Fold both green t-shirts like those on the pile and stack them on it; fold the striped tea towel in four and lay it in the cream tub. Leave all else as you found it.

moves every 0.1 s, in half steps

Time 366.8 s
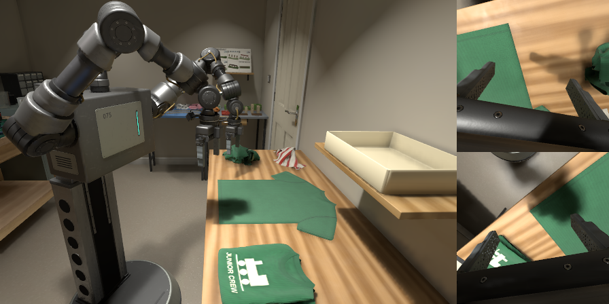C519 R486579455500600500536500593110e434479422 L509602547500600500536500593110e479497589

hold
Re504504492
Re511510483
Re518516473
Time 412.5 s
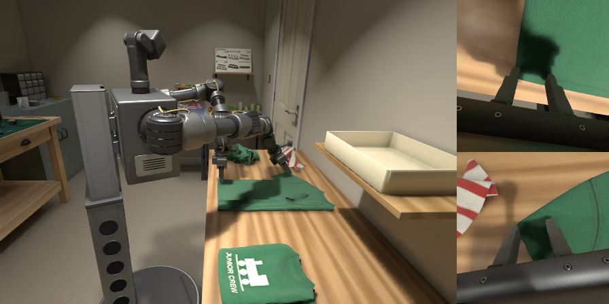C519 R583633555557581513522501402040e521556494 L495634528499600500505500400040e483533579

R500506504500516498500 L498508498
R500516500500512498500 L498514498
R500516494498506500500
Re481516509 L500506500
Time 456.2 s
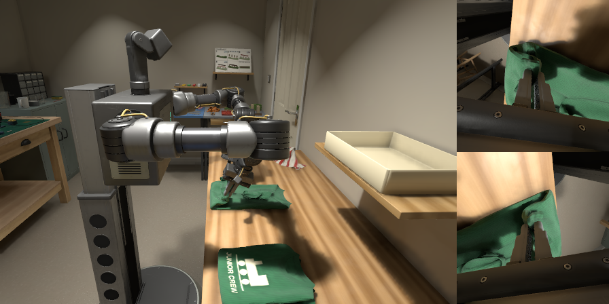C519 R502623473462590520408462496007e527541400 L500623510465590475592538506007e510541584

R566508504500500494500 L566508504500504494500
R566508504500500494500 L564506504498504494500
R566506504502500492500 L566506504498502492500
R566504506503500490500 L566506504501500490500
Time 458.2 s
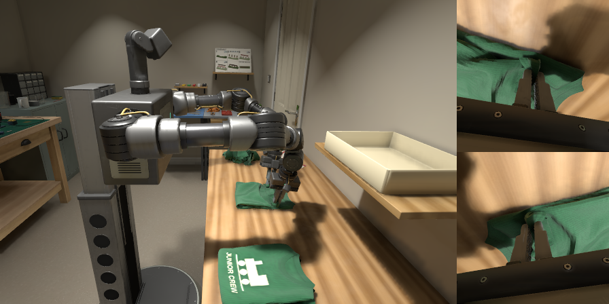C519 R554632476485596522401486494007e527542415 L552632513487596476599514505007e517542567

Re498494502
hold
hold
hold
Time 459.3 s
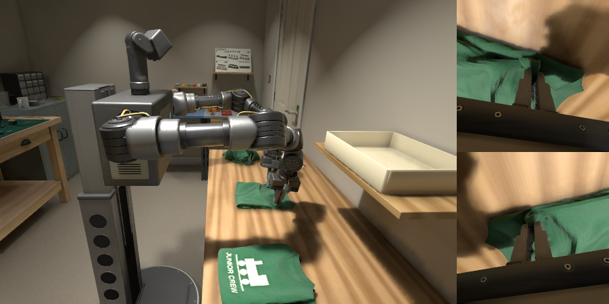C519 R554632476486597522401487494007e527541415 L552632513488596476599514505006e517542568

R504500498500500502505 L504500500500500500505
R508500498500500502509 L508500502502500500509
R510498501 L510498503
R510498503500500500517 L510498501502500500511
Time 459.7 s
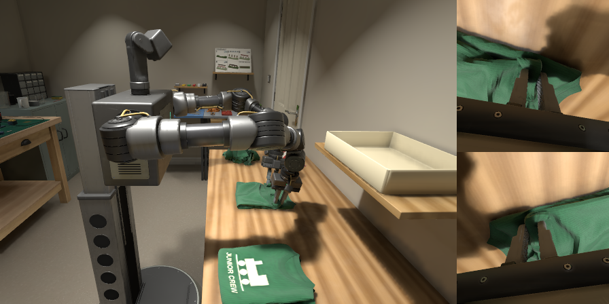C519 R555632476485596522401485494023e527541416 L553632513487597477599514505022e517542566

R510496501498502498500 L510496501500500498500e502488496
R510496501498502496511 L512496501500500496511e500492494
R512494501500500494500 L512494501500500496500e500494496
R514494501500500494512 L512496501500500496512e500498498
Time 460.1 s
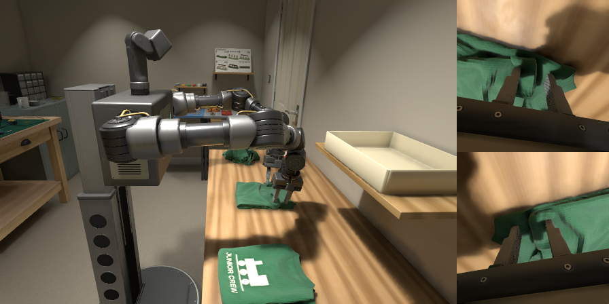C519 R557631476487597521401488495044e527541417 L555631513489597477599512505044e517541565

R514490501500500494500 L512490501500500494500
R510490501500500494503 L508490502500500492503
R502484498500500494500 L502482504500500492500
R494474494500500492503 L494474508500500492504
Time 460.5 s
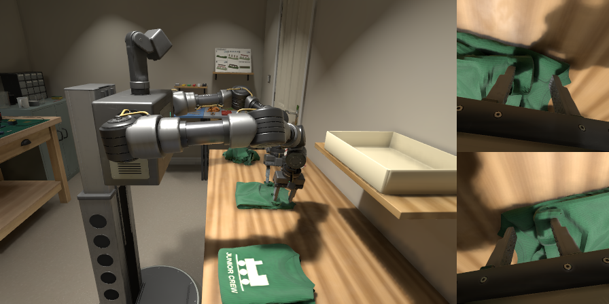C519 R559629476491597522400492495056e527539417 L557629514494597478600508505057e517539567

R483462487500500492500 L483462515500500492500
R475452483501500490504 L473454522500500492503
R467442478501500490500 L464442530501500490500
R463440478500500492500 L460438532500500492500
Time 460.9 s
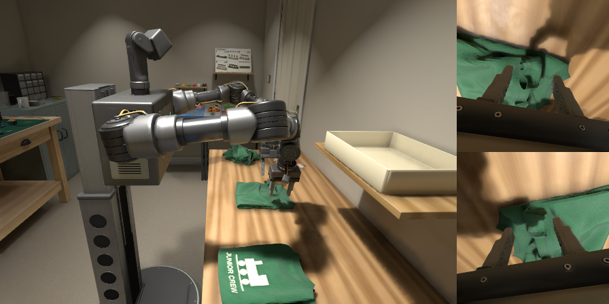C519 R554620473497598522400498495060e527533408 L552620518500598478600501505060e513534575

R473456484 L471456522500500494500
R486480493500500498500
hold
hold
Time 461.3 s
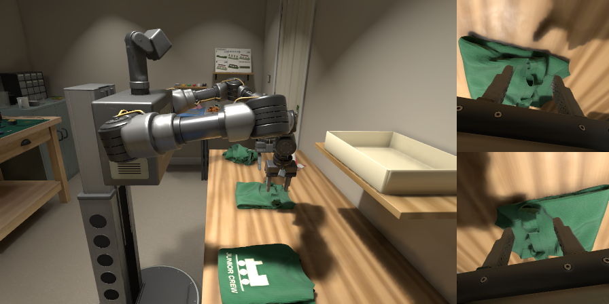C519 R551616471499598522400500495060e526529403 L549616520502598478600499505060e510530581

hold
hold
hold
R498498500 L498498500
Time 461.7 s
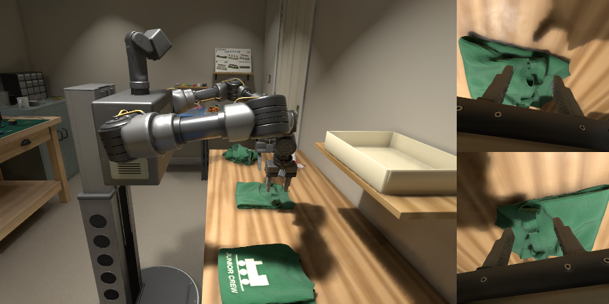C519 R551616471499598522400500495060e526529403 L549616520501598478600500505060e510530581

hold
hold
hold
R499496488 L497500490502486502505
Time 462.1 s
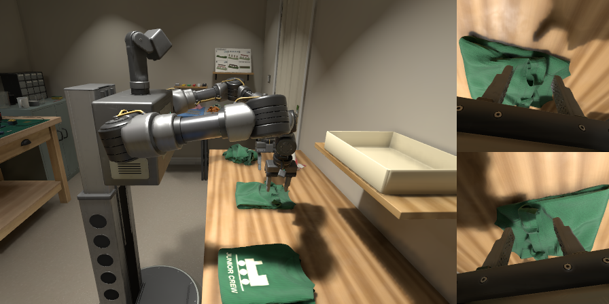C519 R551616471499598522400500495060e526529403 L549616520501598478600500505060e510530581

R497494476500500500497 L493502478504474504510
R498490466 L490504467506466506500
R498490464e494486470 L490504465508464506516e514496469
R498490466 L492504469508464506500
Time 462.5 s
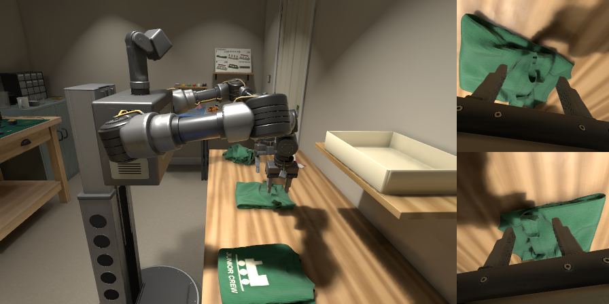C519 R551614465499598522400500495057e525527398 L547616515502598482596503527076e512531577

R498492468500500500497 L492504471508464504505
R498492468 L491506473506464504500
R498494468 L492508471506464504505
R498494468 L492510471506464506500
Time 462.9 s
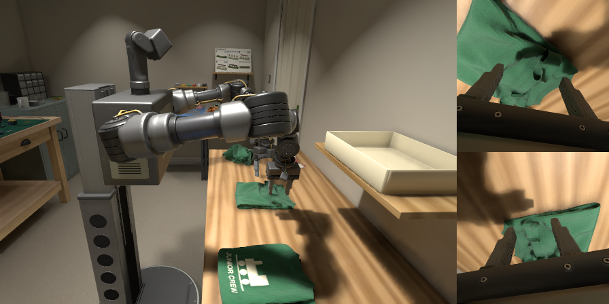C519 R551613459499597522400500495054e524526393 L546618510502599487587504549086e514531570

R496496468500498500497 L492510471506464506506
R498496468 L489510473506464506500
R498496468 L491510475506464506504e510498463
R496496468 L491510475506464504500e510496459
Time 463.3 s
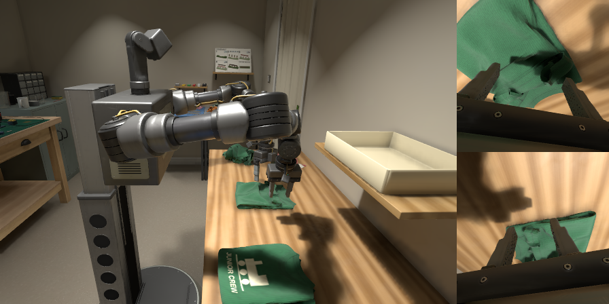C519 R550612454499597522400500494051e522525387 L544620505501600491573506568096e517533564

R496498468500500500497 L493512476506464504503e508490458
R496500468 L491514475506464502500
R496500468 L491518477506464502503
R496500470 L493520478506464502500
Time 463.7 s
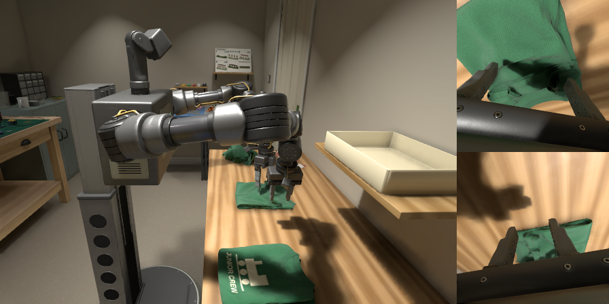C519 R549612447499597522400500494048e521525382 L542623500501600495555504583102e518533557

R496500470 L493522478504464502503
R494500470 L493526478504464502500
R496500468500500500497 L493528480504464500503
R496500470 L493528480504464500500
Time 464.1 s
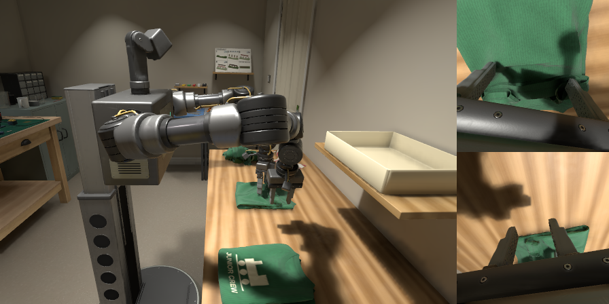C519 R548612442499597522400500494047e519525376 L541627496500600498534502594108e520537551

R496500472e489494477 L493528482504466500500e504512470
R495500482 L495520488504476502500e503502478
Le501494484
L500500500500498500500
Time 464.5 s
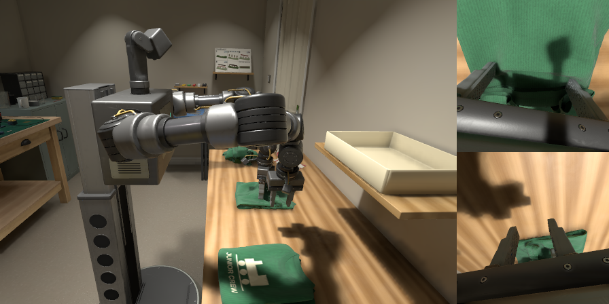C519 R548612438499597523400500494045e517524373 L540631494500600500521500598108e520539547

hold
hold
hold
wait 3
R502500500
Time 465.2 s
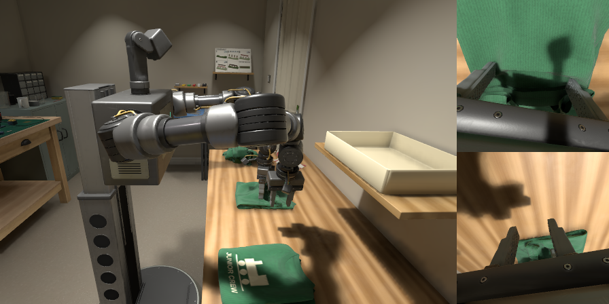C519 R548612439499597522400500494045e517524373 L541631494500600500521500598108e520539547

L502500500
hold
hold
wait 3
L498504502
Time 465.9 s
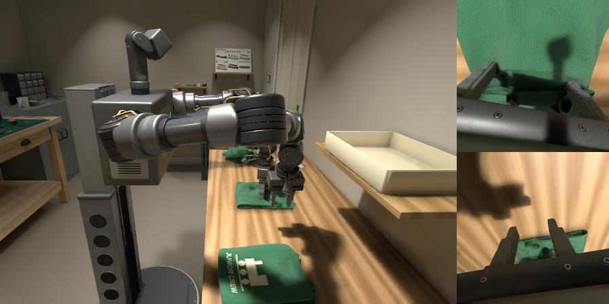C519 R548612439499597522400500494045e517524373 L541631494500600500521500598108e520539547

L498506502
L500508500
L500508500
L500508500
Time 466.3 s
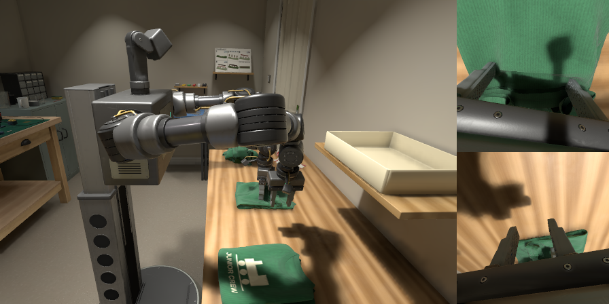C519 R548612439499597522400500494045e517524373 L541632494500600500521500598108e520540547

L500508500
L500508500
L500508500
L500508500
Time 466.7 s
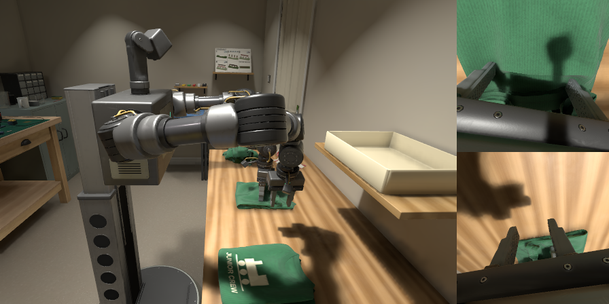C519 R548612439499597522400500494045e517524373 L541634494500600500521500598108e520541546

L500508500
L498508500
L498508500
L500508500
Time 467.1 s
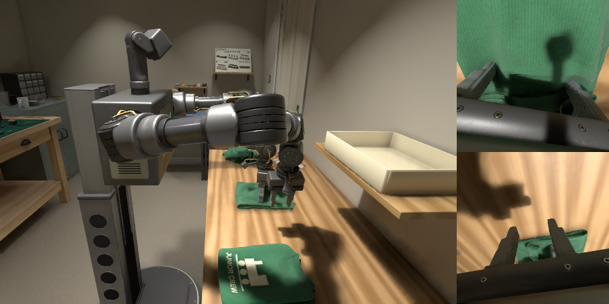C519 R548612439499597522400500494045e517524373 L541635494500600500521500598108e521542546

L500508500
L500500500
hold
hold
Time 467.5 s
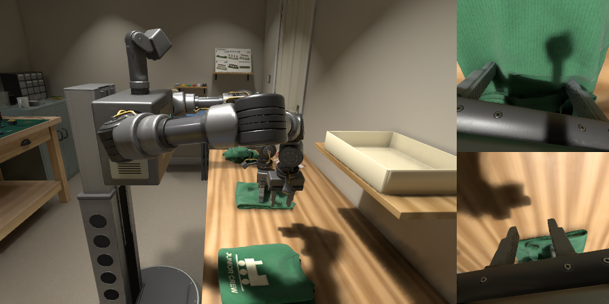C519 R548612439499597522400500494045e517524373 L541635494500600500521500598108e521542546

hold
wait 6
L498502500500508500500
L496502500500520500500
L496502500500530500500
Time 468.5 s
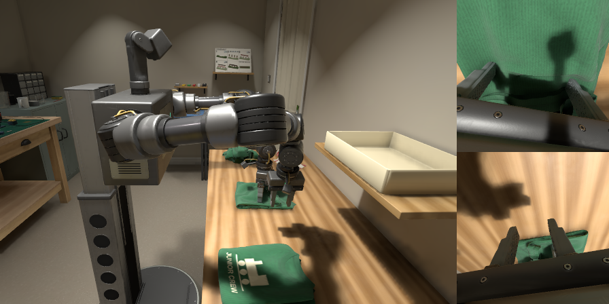C519 R548612439499597522400500494045e517524373 L540635494500600500528500596108e521542546

L496500500498532500500
L494502500498534500500
L494502500500534500500
L494502500500534500500
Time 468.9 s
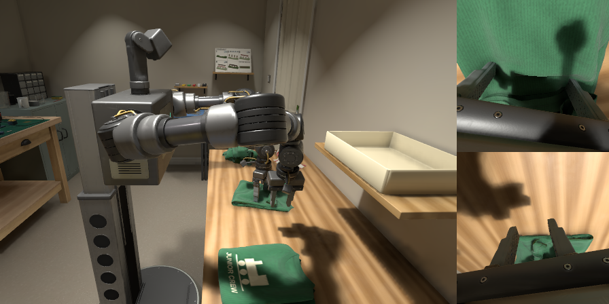C519 R548612439499597522400500494045e517524373 L539635494501600500548500588108e520541546

L494502500500532502500
L494502500500532502500
L494502500500534500500
L494502498498534500500
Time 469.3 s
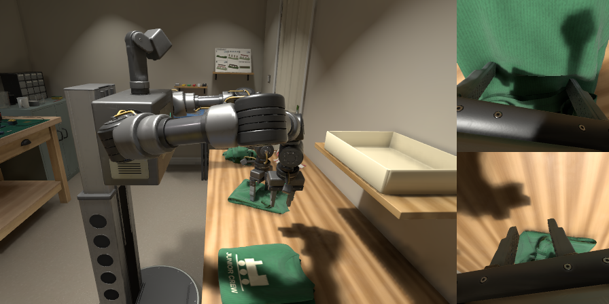C519 R548612439499597522400500494045e517524373 L538635494500600500565500576108e520540546

L494502498498532500500
L494502500500532502500
L494502500500532500500
L494502500500534500500
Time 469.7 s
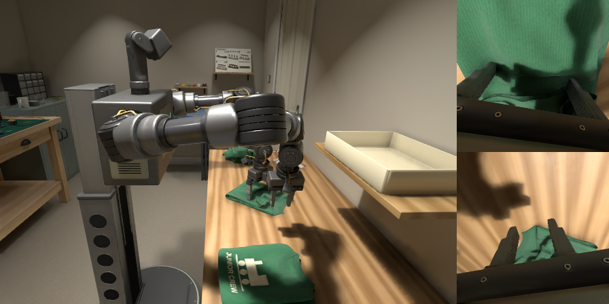C519 R548612439499597522400500494045e517524373 L537635494500600500579500561108e520539546

L496502500500534500500
L496502500500534502500
L494502498500532502500
L494502498498532500500
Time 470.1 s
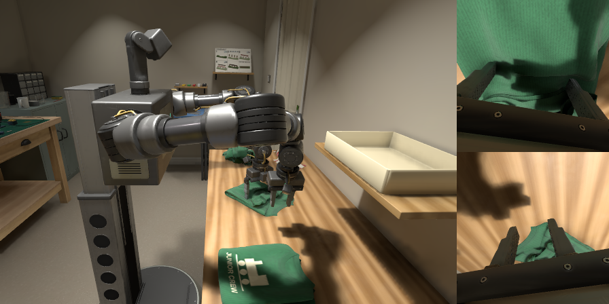C519 R548612439499597522400500494045e517524373 L537635494500600500589500545108e520538546

L494502500498532500500
L496502502500524500500
hold
hold
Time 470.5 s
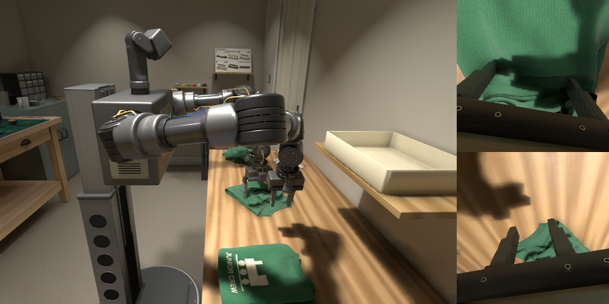C519 R548612439499597522400500494045e517524373 L536635494500600500595500531108e520537546

hold
hold
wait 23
L498502498500508502500
L496502496500522502500
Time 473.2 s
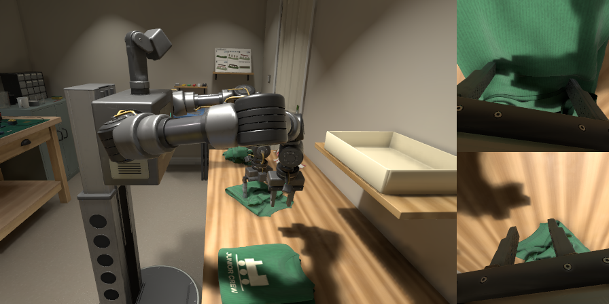C519 R548612439499597522400500494045e517524373 L536635494500600500595500530108e520537546

L496502496500532500500
L496502496498536500500
L496502496498536500500
L496502496500536502500
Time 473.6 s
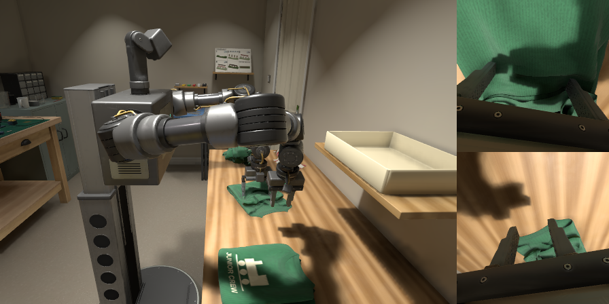C519 R548612439499597522400500494045e517524373 L535635493500600499600500509108e520536545

L494502496500536500500
L494502496500536500500
L494502496500536500500
L496502496500538502500
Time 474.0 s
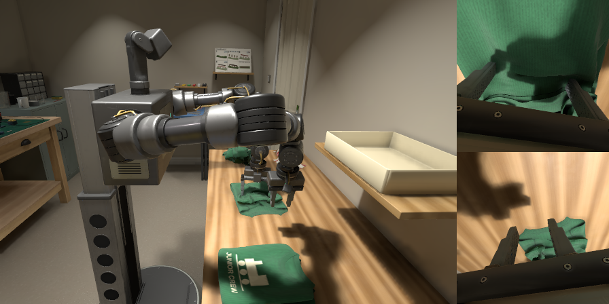C519 R548612439499597522400500494045e517524373 L534635493500600499599500484108e520535544

L496502496500538502500
L496502496500538500500
L494502496500536500500
L494502496500536500500
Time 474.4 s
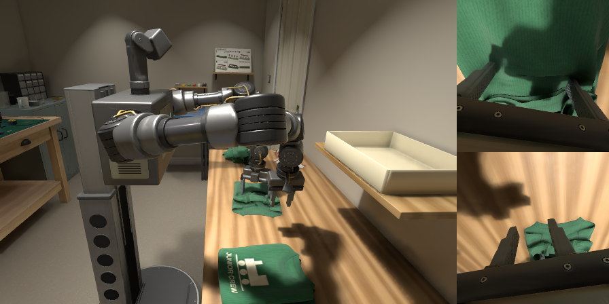C519 R548612439499597522400500494045e517524373 L533635492500600499592500461108e520534543

L494502496500536502500
L496502496500536500500
L496502496500536500500
L494502496500536500500
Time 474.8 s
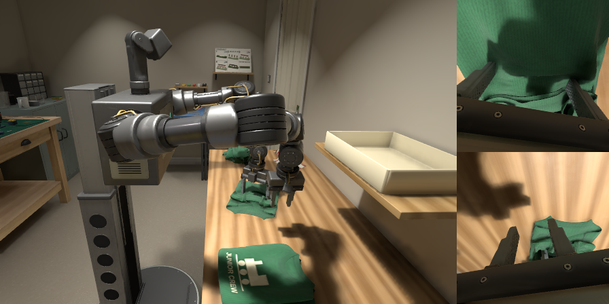C519 R548612439499597522400500494045e517524373 L533635491500600499582499443108e520533542

L494502496500536502500
L494502496500538502500
L494502496500538500500
L494504496500538500500
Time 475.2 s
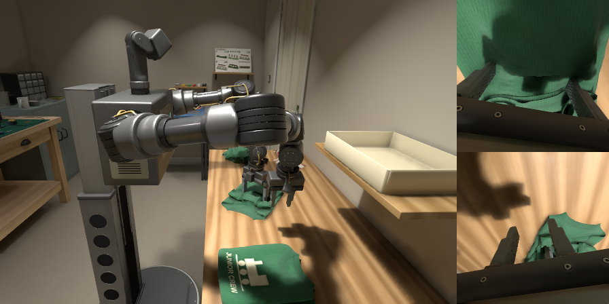C519 R548612439499597522400500494045e517524373 L532635490500600499567499426108e520532541

L496502496500536500500
L496502496500536500500
L496502496500536500500
L496502496500536500500
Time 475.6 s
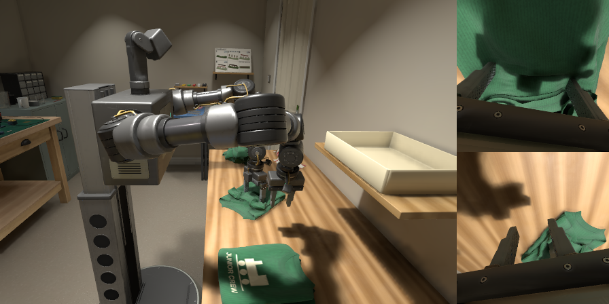C519 R548612439499597522400500494045e517524373 L531635489499600499545499411108e519530540

L496502496500536500500
L496502496500536500500
L494502496502536500500
L494502496502538500500
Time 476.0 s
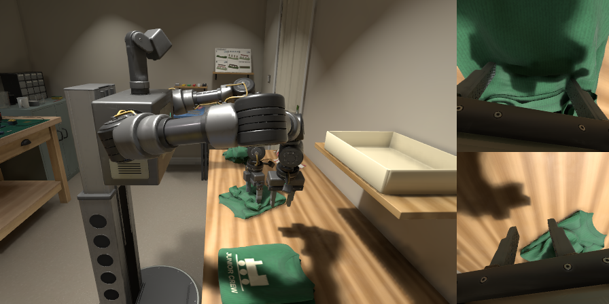C519 R548612439499597522400500494045e517524373 L530635489499600499524499403108e519529538

L494502496500538500500
L496502496500538500500
L496502498500536500500
L496502498500536500500
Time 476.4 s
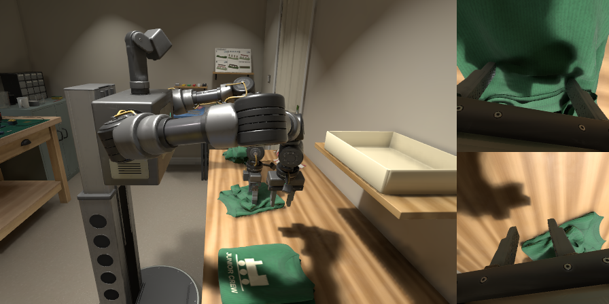C519 R548612439499597522400500494045e517524373 L529635488499600499501499400108e519528537

L494502498500536500500
L494502496500538500500
L496502496500530500500
hold
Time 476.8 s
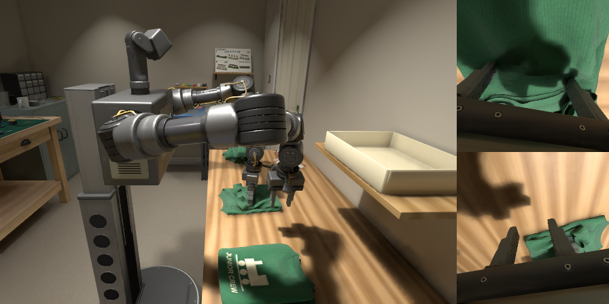C519 R548612439499597522400500494045e517524373 L529635487499600499480499402108e519527536

hold
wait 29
R502502506 L502476506502506500495
R501504510 L505450510502512498490
R501508516 L511442515502516498500
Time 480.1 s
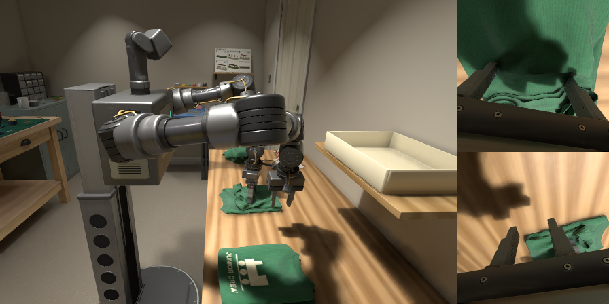C519 R548612439499597522400500494045e518525374 L529631488499600500476500403098e518524536

R501508518 L511454515500520498495
R501508520 L513474517498526498500
R503508520500500502497 L515486519496532496493
R503508522 L515494521494534496500
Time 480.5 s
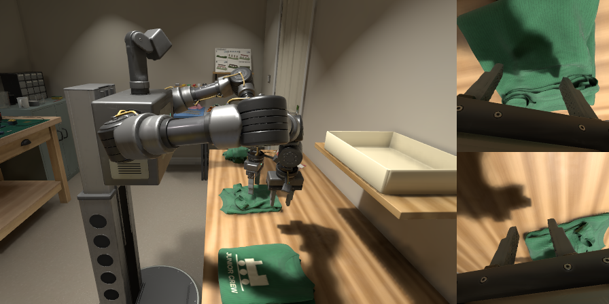C519 R549614443498597522400500494045e519526377 L531625491501600499461499408086e516518540

R503508524 L517496523494536498494e494486528
R501508526 L519496525494536498500e494486530
R500508528 L519496525494538498494e498498536
R500508528500502502500 L519496525494536496500e500506544
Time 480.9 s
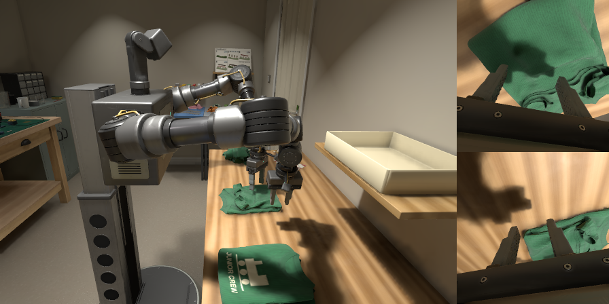C519 R549615447498597522400499494042e521527381 L535624495502600495441497420074e516516545

R500510530 L519498525494536496494e499512546
R500510530 L521498527494536496500
R500510530 L521496525492538498493e498510542
R502510530 L521496523494538498500e498510540
